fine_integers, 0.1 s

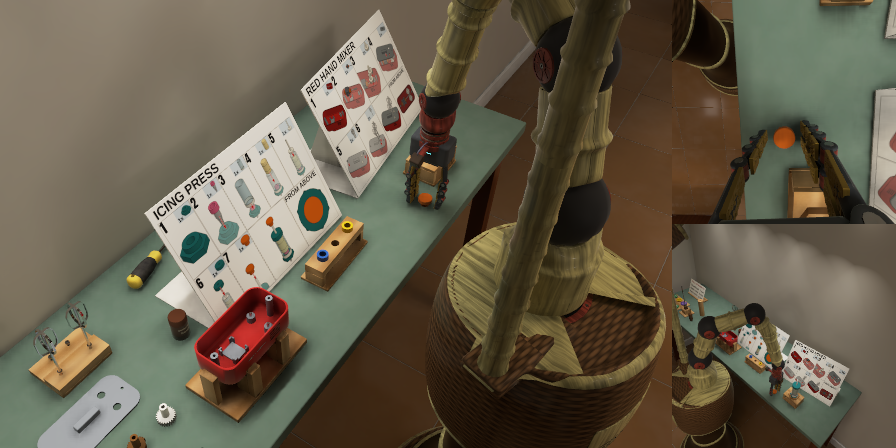R 448 -161 888, 1 0 -100, 94 34 1, 54. Base. Camera -315 750 1960, 54 -45 -71, -63 -77 1
44783,-16142,88760,17968,25708,72,5354,0,0,0

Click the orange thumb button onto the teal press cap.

44780,-16142,88779,17952,25696,77,1754,13,11,0
